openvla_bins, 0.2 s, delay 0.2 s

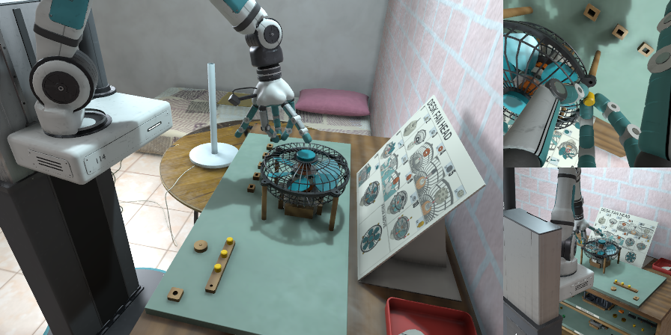R 70 -82 910, 17 91 38, 62 -40 67, 9, tips 0 -11 145, 109 -35 133, 8 12 148, -8 10 147, -112 -37 129. Base. Camera 567, 0 -85 -52

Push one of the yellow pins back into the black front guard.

115 139 100 135 158 144 0 128 128 128 128 128 128 128 128 128 128 128 128 128 128 128 128 128 128
